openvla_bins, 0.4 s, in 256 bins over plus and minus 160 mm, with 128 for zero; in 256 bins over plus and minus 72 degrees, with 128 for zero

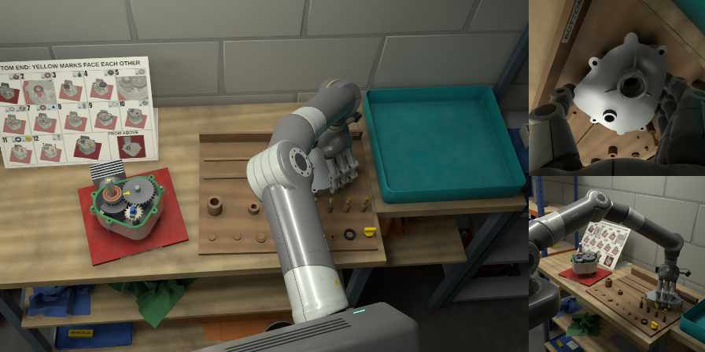R 165 -37 1688, -5 54 84, 57 70 -42, 139, tips 0 -82 177, 30 80 178, 0 80 179, -30 80 179. Base. Camera 1441, 4 -54 -84

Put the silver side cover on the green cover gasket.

128 121 118 128 128 128 207 128 128 128 128 128 128 128 128 128 128 128 128 128 128 128
